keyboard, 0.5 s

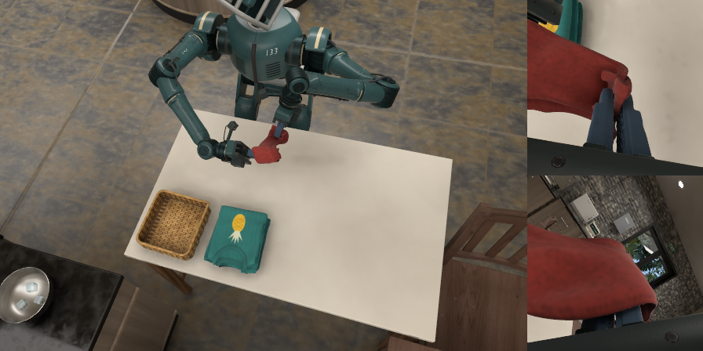R -75 1080 630, 94 -19 -28, -26 -94 -21, 4. L -43 1121 742, -31 92 -25, 31 35 89, 5. Base. Camera 1407, -7 88 46, 100 8 0

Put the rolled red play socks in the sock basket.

R> w1 i19 q4 l5 x2 L> d10 s3 x2
